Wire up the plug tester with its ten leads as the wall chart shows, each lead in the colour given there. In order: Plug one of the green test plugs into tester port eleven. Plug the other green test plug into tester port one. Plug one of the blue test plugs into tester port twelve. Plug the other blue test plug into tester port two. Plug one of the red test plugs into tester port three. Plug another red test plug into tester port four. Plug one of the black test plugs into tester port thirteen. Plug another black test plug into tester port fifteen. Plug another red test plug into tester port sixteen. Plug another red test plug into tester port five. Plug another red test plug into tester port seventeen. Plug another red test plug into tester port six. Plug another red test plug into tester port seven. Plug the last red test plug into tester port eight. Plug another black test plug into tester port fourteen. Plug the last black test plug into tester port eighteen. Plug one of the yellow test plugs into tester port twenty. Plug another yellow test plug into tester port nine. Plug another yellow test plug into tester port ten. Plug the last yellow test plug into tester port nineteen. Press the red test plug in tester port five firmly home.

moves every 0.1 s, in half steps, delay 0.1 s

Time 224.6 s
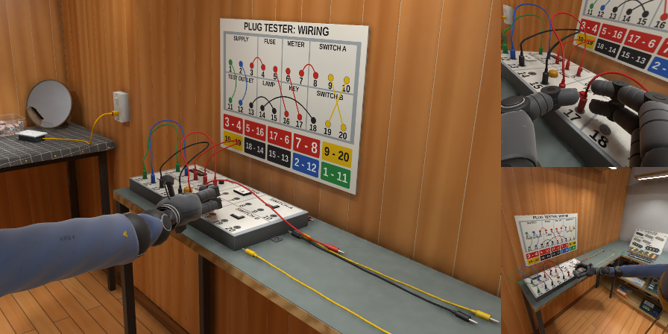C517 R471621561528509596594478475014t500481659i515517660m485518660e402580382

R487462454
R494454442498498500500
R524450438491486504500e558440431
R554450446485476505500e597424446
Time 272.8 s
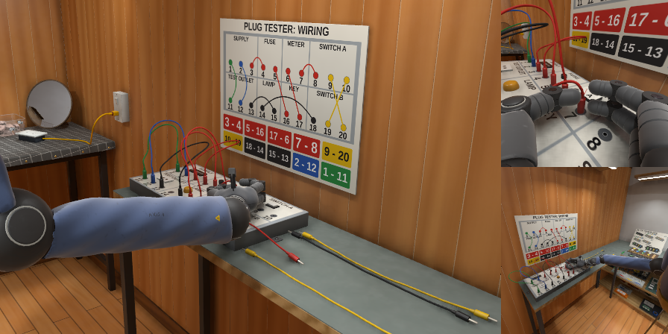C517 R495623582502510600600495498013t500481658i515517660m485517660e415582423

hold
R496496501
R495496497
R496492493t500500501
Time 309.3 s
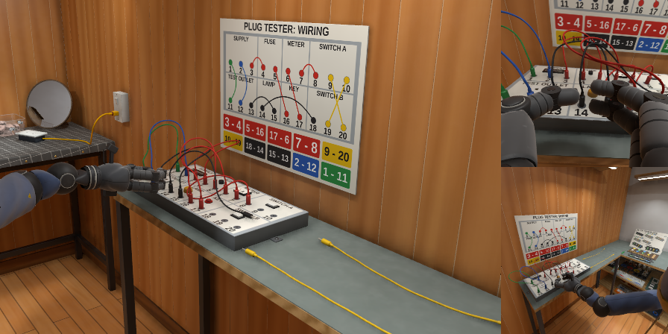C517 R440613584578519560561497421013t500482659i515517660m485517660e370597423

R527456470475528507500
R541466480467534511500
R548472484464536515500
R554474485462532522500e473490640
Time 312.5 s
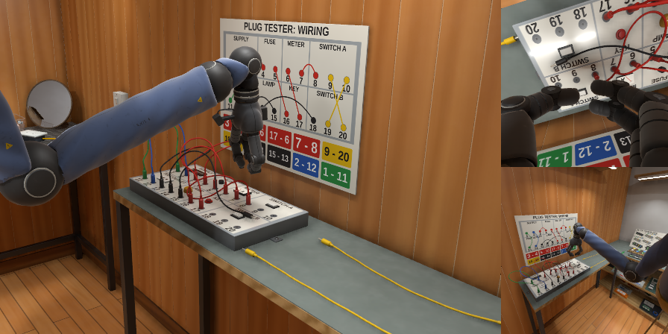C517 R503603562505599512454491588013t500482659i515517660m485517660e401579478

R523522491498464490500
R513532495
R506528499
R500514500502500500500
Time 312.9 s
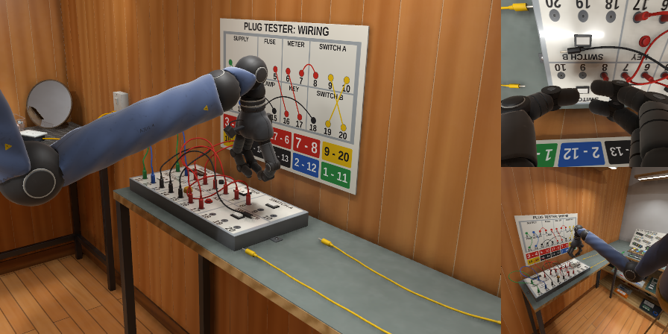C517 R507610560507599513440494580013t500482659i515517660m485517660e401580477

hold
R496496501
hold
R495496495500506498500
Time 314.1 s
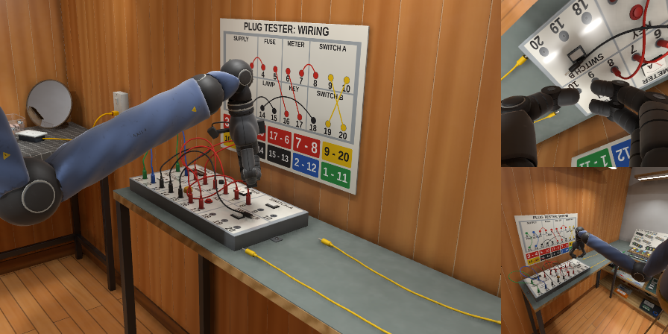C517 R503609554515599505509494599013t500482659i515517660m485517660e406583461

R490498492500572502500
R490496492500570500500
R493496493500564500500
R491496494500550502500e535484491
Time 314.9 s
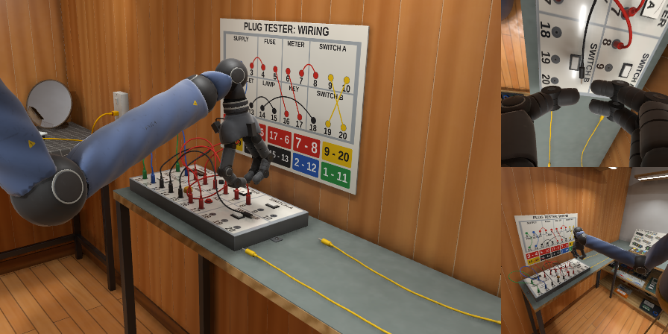C517 R501609550515599494569494572013t500482659i515517660m485517660e418578454

hold
R500510500
R502526498500500502500
R505548495
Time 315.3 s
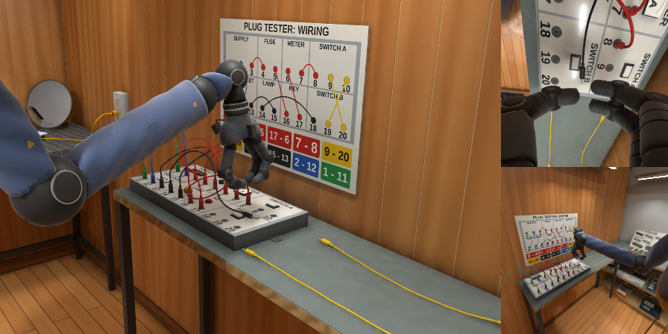C517 R502613550514599495569494572013t500482659i515517660m485517660e417579454

R507560493
R505562493
R501556496498500500500
R500544498
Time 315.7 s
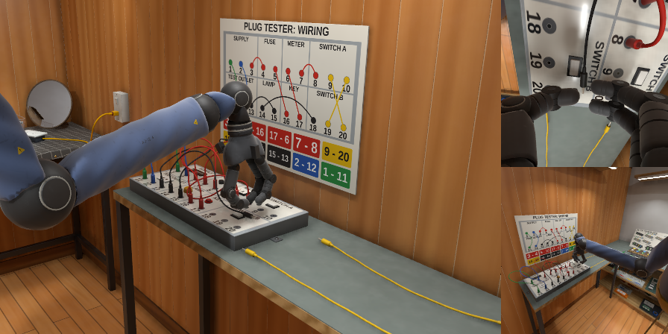C517 R503625549513599494569496572013t500482659i515517660m485517660e412581456

R502528502
R508514509
R517502521502500498500
R524496530
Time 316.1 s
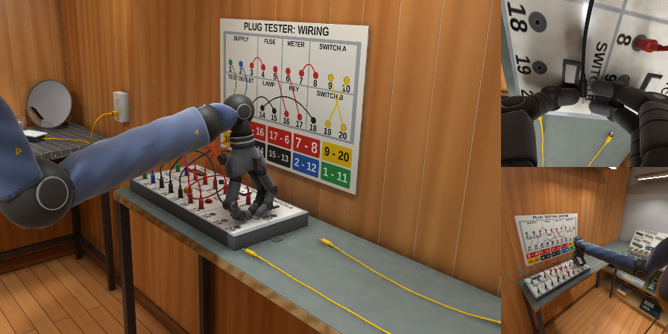C517 R505630550513599494569495572013t500482659i515517660m485517660e411581459

R528496535
R512498530
R493496524
R479496518
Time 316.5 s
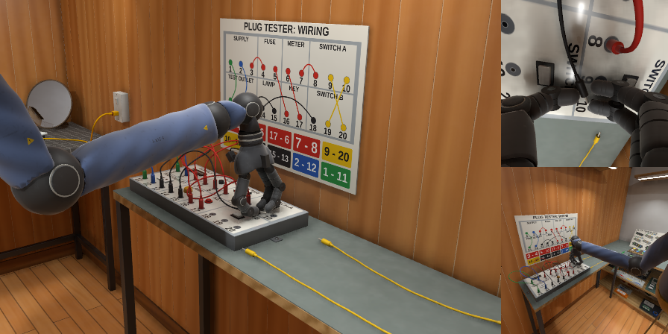C517 R508630557513599494569495572013t500482659i515517660m485517660e414578465

R477496517
R478498515
R482500514t500499500
R487500509
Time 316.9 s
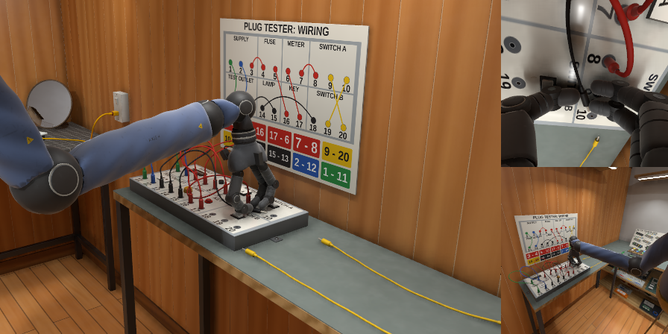C517 R504629560513599494569495572013t500482658i515517660m485517660e413578466

hold
hold
Rt500503501i500496500m500496500
Rt500504501i500495500m500495500
Rt500504500i500495500m500495500
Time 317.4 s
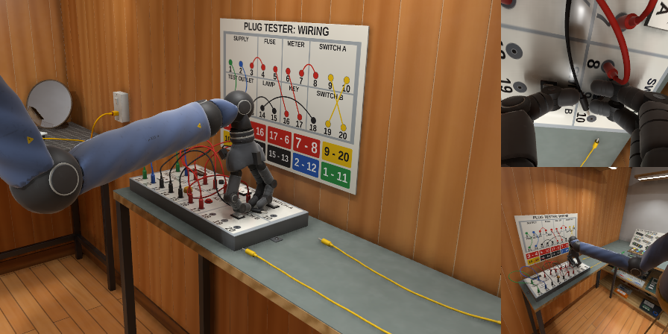C517 R504629560513599494569495572008t500484659i515514660m485515660e413578466

Rt500504500i500495500m500495500
Rt500504500i500495500m500495500
Rt500499500i500495500m500500499
Rt500502498i500499499m500497498
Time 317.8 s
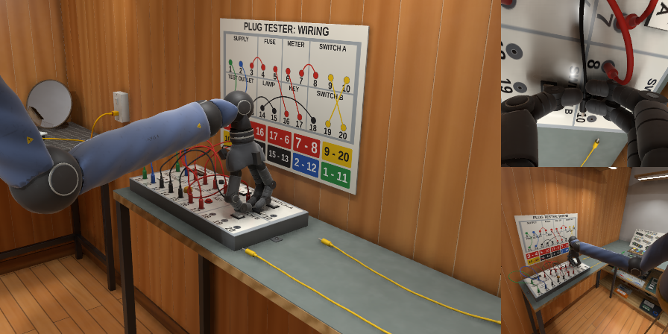C517 R504629560513599494569495572002t500486660i515509660m485513661e413578466

Rt500504498i500498499m500495498
R498498500t500504498i500499499
hold
R498496500
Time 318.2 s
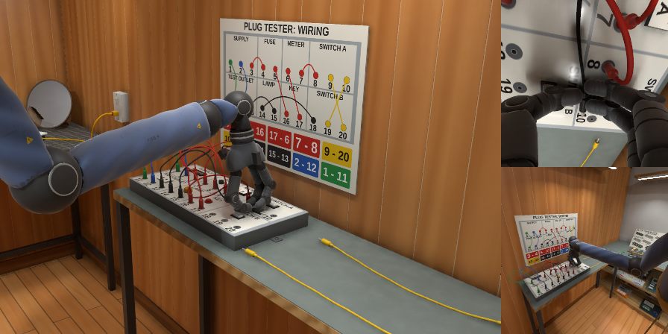C517 R504629560513599494569495572002t500486659i515508660m485512661e412578466

R498490500
R498480500
R498464500
R498452500
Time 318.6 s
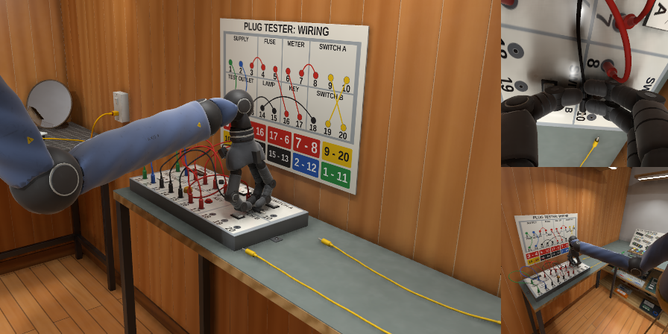C517 R504626560514599494569495572002t500486659i515508660m485512661e414578465

R498452500
R498460502
R498476502
hold
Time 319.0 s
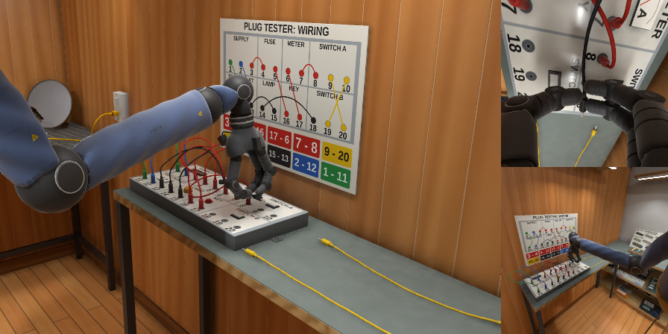C517 R504619560514599494569495572002t500486659i515508660m485512661e416577465

hold
hold
R491476496t500505497i500498499
R488458492500504500500t500507496i500497498m500493497
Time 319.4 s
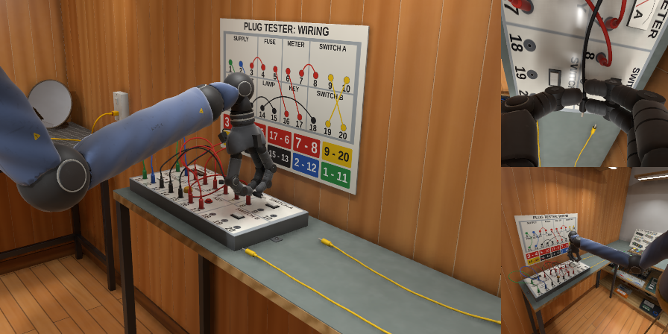C517 R504617560513599494569495572002t500486659i515508660m485512661e417577464

R488456490506524501500m500493496
R490466492515546501500i500497498e509496494
R488472492520562500500t500507496
R488474492522568498500
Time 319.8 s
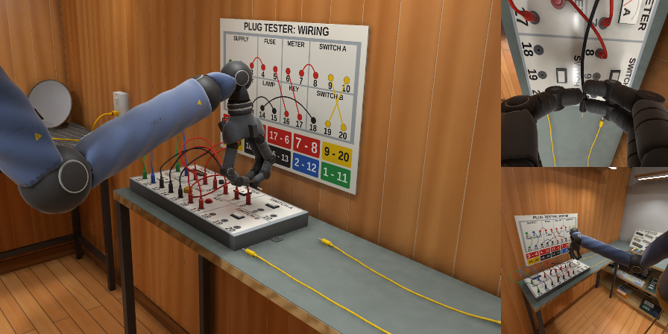C517 R502610558513599498583490554001t500486659i515507659m485513661e419577461

R485478489524566497500
R483478487525564495500
R481480486527564491500
R479484486528562488500
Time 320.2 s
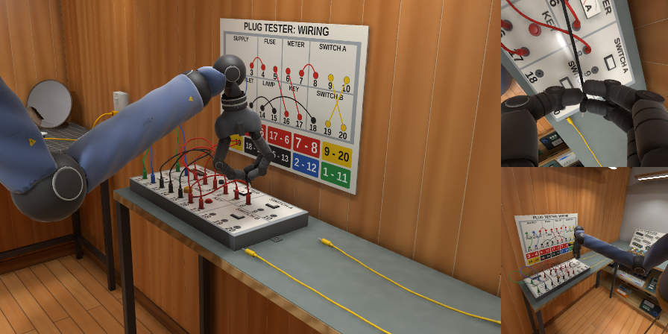C517 R499606556518598510598482507001t500486659i515507659m485513661e415580455

R479484486529556484500
R476486484531554482500
R476488484530550478500
R474490485529546474500
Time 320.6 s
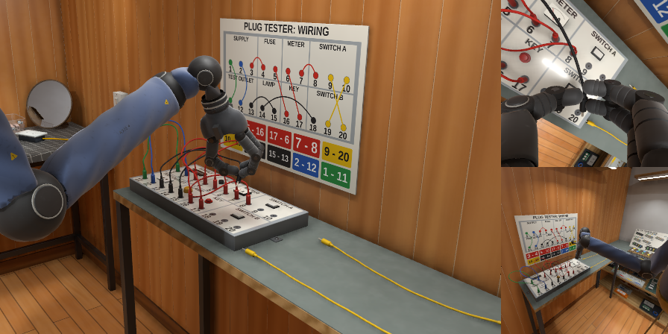C517 R496603553535591521589475461001t500486659i515507659m485513661e407585446

R473492485528542468500e399538494
R472492483528538466500e360546506
R470494484525534462500e350542496
R470494484524530458500e370532471
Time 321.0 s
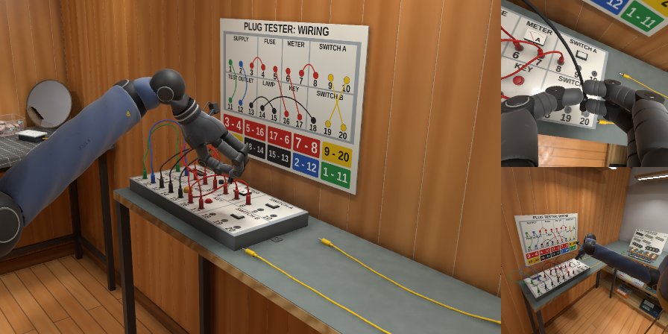C517 R492601550559577525567470432001t500487659i515507658m485513661e383594444

R470494484523524454500e393524446
R470496482523518453500e420518426
R469496480525512450500e441510410
R467496480525504450500e461504398
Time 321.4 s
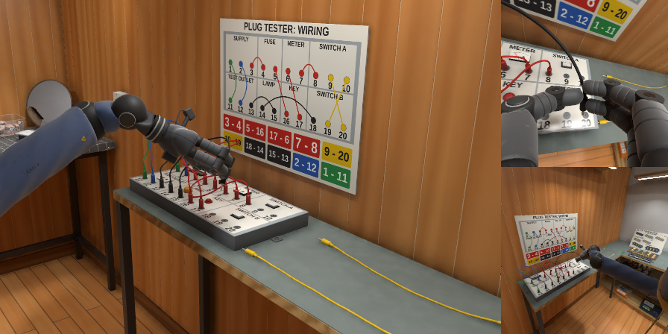C517 R487600546583551524544466417001t500487659i515507658m485513661e365597431

R463498477525494452500e479496378
R460502473526482458500e493490363
R458512472525468474500e486480350
R458520474521456492500e479472347
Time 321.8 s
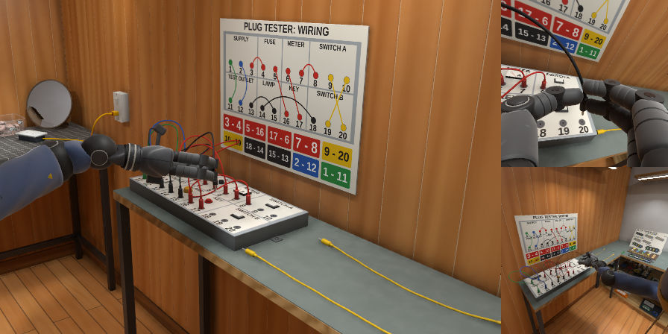C517 R480599540592519535539470413001t500487659i515507658m485513661e360596405

R470526482517450503500e505464354
R482530493516446507500e556456364
R495532503512446510500e599448376
R502534508510446510500e619440394
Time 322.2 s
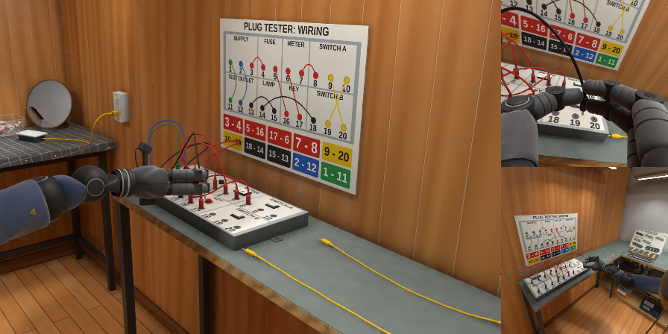C517 R474606538572515568570484430001t500487659i515507658m485513661e368588379

R506528511508446511500
R506526511506444511500
R506524511505444513500
R507524517502448512500
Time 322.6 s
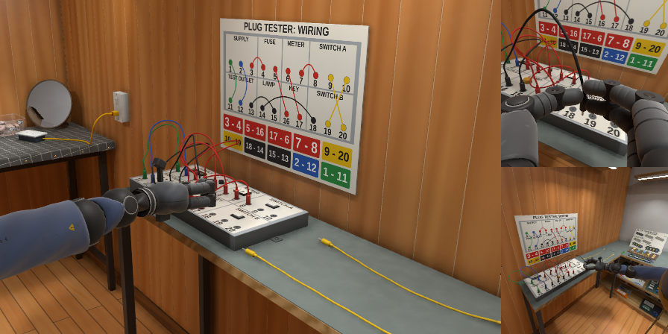C517 R476611541542514590591494459001t500487659i515507658m485513661e391577367

R514526538502466508500
R519526562499484504500
R515518562
R511504547
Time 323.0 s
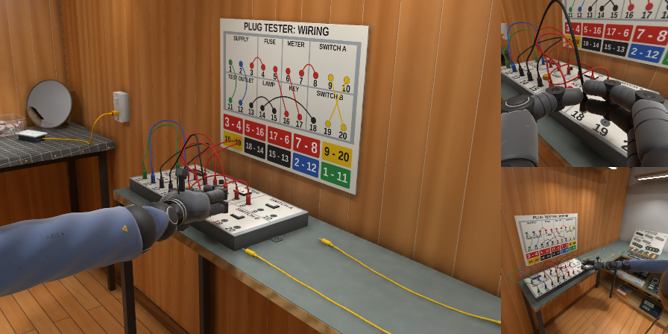C517 R478616550527515595596498472001t500487659i515507658m485513661e402577376

R504500522
R499498506
hold
hold
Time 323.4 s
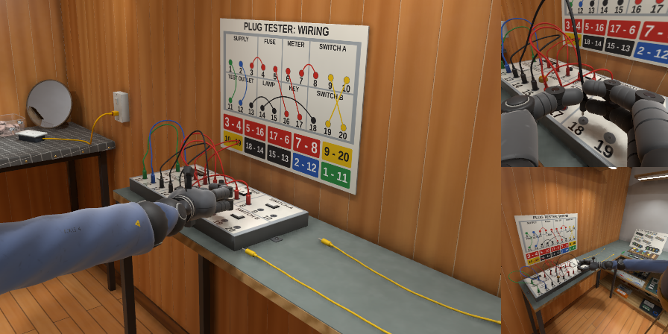C517 R479617554527515595596498473001t500487659i515507658m485513661e403577378

hold
hold
R497504496499500496500
R496508493501500494500
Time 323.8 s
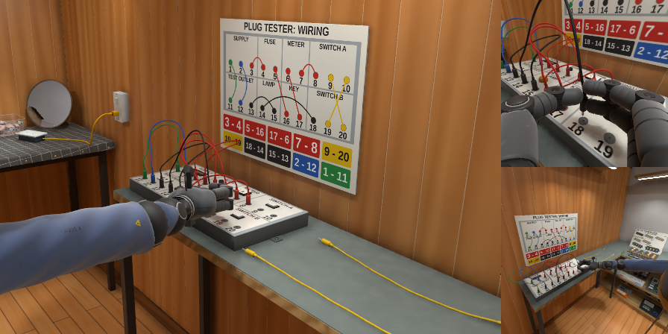C517 R479618553527515595596497473001t500487659i515507658m485513661e403577378

R497510496
R498506502500500498500
R499504506
R501504506e509500504
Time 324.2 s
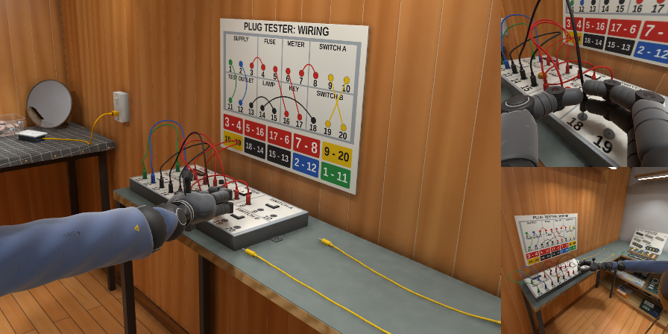C517 R480619554527515595596495473001t500487659i515507658m485513661e403578379

R499506504e507500503
R498506500e502500502
R496504501e500500502
R498504500e500500502
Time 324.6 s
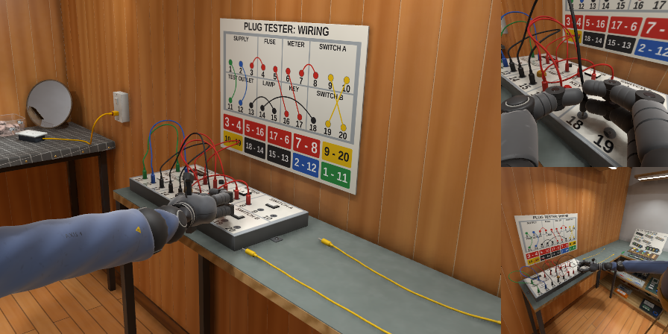C517 R480621554527515595596495473001t500487659i515507659m485513661e404578379

Re502500502
hold
hold
R498504500t500510494i500495498m500490495
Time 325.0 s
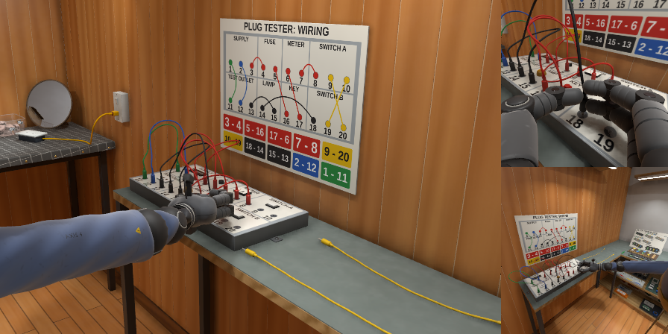C517 R480621554527515595596495473001t500487659i515507659m485513661e404578379

R498508500t500512493i500494497m500488494
R496512501
R496512501t500512492
R498510500t500512492i500495497m500487494
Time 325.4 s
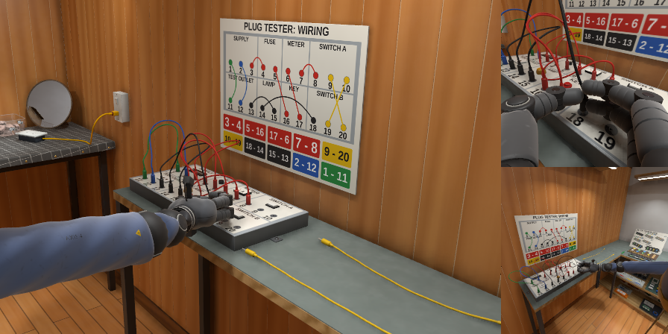C517 R480623554527515595596495473000t500487660i515505658m485513661e403579380

R498512498
R498516500
R498518500
hold
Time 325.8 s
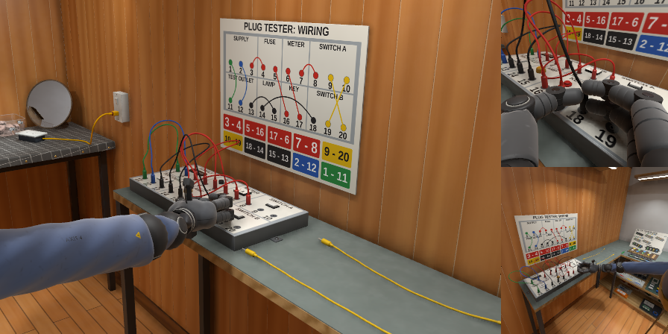C517 R480624554527515595596496473000t500487660i515505658m485513662e403579381

hold
R498500500
R498494500
R498492500
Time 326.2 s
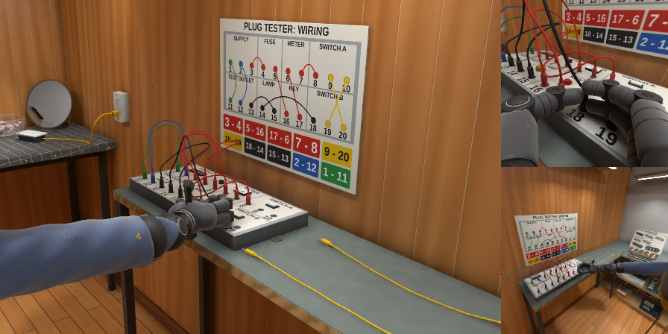C517 R480624554527515595596496473000t500487660i515505658m485513662e403579381

hold
hold
Rt500511493i500496498m500489494
Rt500505496i500503500m500495496
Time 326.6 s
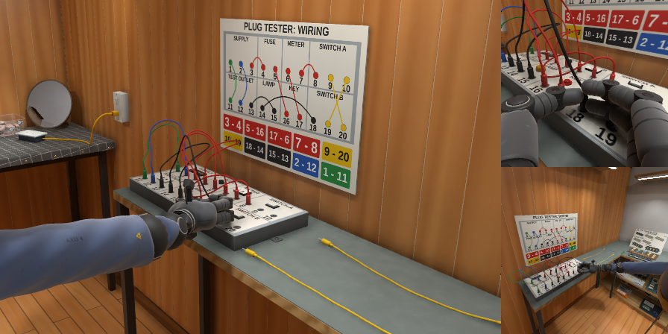C517 R480624554527515595596496473000t500487660i515505659m485513662e403579380

Rt500497498i500509501m500502497
Rt500494499i500511501m500504498
Ri500509501m500505499
Rm500503501
